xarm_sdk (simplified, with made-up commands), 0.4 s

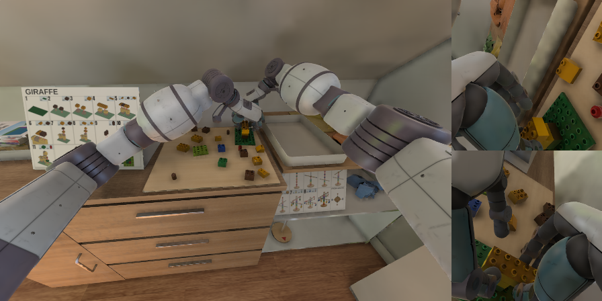R 934 62 924, 1 1 -100, -13 99 1, 26, tips 21 34 153, 30 79 155, 6 80 154. L 868 49 942, 56 10 -82, -16 99 1, 47, tips 21 -24 153, 30 -92 154, 6 -92 154. Base. Camera 260 18 1252, 79 16 -59, 20 -98 0
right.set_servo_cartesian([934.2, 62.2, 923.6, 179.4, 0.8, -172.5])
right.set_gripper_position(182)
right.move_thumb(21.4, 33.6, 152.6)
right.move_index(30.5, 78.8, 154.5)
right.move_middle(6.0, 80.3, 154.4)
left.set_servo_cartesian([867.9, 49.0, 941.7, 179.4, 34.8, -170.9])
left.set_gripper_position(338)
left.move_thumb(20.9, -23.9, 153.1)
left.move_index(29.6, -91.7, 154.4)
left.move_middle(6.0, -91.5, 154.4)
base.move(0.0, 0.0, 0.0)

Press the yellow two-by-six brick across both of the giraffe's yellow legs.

right.set_servo_cartesian([934.9, 61.7, 920.6, 179.4, 0.7, -172.5])
right.set_gripper_position(74)
right.move_thumb(24.6, 63.1, 142.4)
right.move_index(29.1, 59.5, 148.4)
right.move_middle(6.3, 71.2, 151.3)
left.set_servo_cartesian([872.0, 49.5, 934.4, 179.7, 34.9, -171.0])
left.move_thumb(20.8, -23.4, 153.1)
left.move_index(29.6, -91.2, 154.9)
left.move_middle(6.0, -91.1, 154.0)
base.move(0.1, 0.1, 0.0)
